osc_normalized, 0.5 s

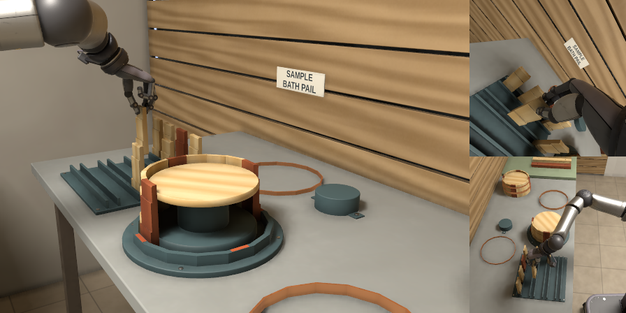R 592 -14 157, 7 -1 -100, 99 -11 7, 4, tips 13 30 105, 20 47 106, 5 47 106, -8 34 49. Base. Camera 50 -1004 380, 61 73 -29, 77 -64 0

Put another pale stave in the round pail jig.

[-0.274, -0.472, 0.363, 0.007, -0.004, 0.119, 1.00, 0.000, 0.000, 0.000, 0.000, 0.000, 0.000, 0.000, 0.000, 0.000, 0.000, 0.006, -0.004, 0.000, 0.000, 0.000]
